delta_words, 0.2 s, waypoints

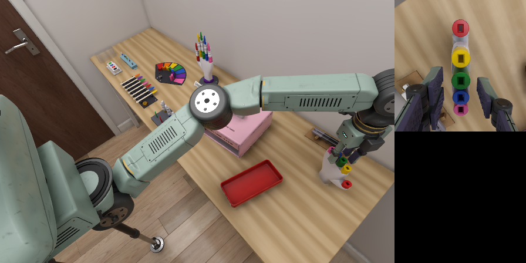R 334 571 301, 0 100 0, -99 0 -15, 40. Base. Camera 1495, -12 79 60, 99 15 0

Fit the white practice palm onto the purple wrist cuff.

R down 20 tipaway 0 B500500500
